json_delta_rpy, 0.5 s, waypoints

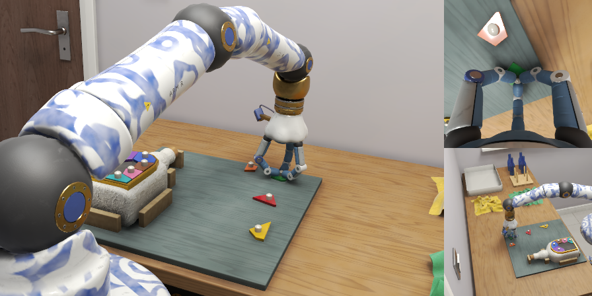R 677 165 16, 1 2 -100, 78 -62 0, 7, tips 0 -12 132, 10 6 132, -10 6 131. Base. Camera -115 -420 456, 67 65 -36, 71 -70 5

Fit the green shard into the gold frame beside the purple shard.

{"arm": {"position": {"x": -42.5, "y": 14.0, "z": 40.0}, "grip": 0.00, "thumb": {"thumb_x": 0.0, "thumb_y": 5.6, "thumb_z": -3.2}, "index": {"index_x": -7.4, "index_y": -4.2, "index_z": -5.6}, "middle": {"middle_x": 7.6, "middle_y": -5.1, "middle_z": -5.4}}, "base": {"forward": 0.1, "left": -0.1, "turn_left": 0.0}}
